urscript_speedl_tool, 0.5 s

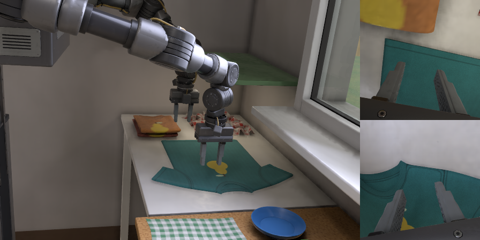R 141 542 1206, 0 100 0, -98 0 -22, 44. L 53 542 1599, 0 100 0, 98 0 22, 44. Base. Camera 1386, 3 32 95, 100 -8 0

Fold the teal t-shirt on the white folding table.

speedl(in_tool([-0.001, 0.000, 0.010, 0.00, 0.00, 0.00]), a=5) # right
rq_move(153) # right
speedl(in_tool([0.000, 0.000, 0.008, 0.00, 0.00, 0.00]), a=5) # left
rq_move(153) # left
set_base([0.000, 0.000, 0.000])
